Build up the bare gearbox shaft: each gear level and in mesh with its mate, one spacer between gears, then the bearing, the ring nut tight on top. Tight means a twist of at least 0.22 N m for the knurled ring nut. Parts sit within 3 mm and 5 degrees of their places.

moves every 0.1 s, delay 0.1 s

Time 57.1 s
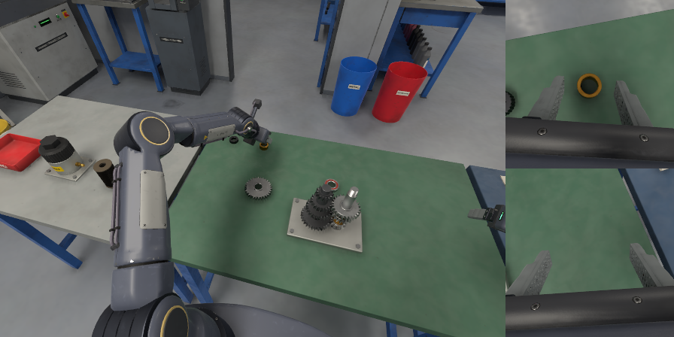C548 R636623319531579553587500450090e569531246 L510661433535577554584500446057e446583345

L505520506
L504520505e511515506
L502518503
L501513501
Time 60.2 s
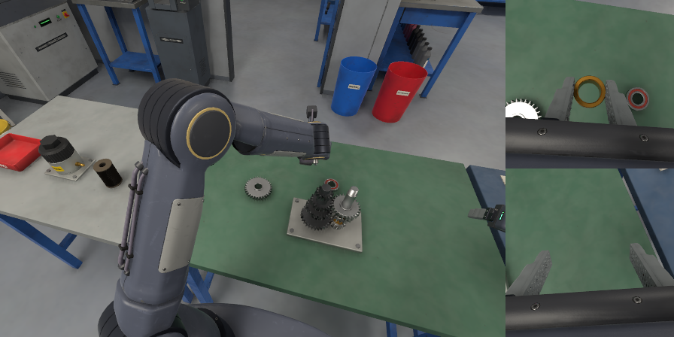C548 R636622320531579553587500450090e569531246 L543632384511577563598500482034e482545309

L523474458500491500500
L523475459500492500500
L523479458500492500500
L524483457500491500500
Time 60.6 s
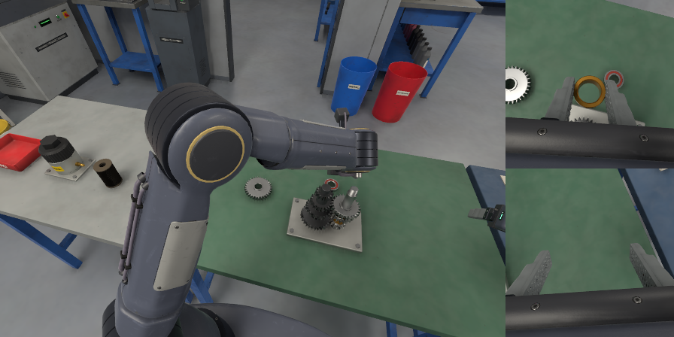C548 R636622320531579553587500450090e569531246 L553622366503577564600500495034e487543300

L523489458500491500500
L520494463500492500500
L516498470500494500500
L511499479500496500500
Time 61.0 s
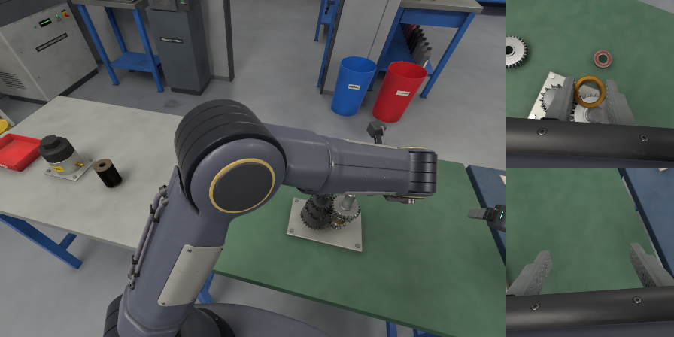C548 R636622320531579553587500450090e569531246 L562619351496577564600500507034e495544293

L506500486
hold
L499500498
hold
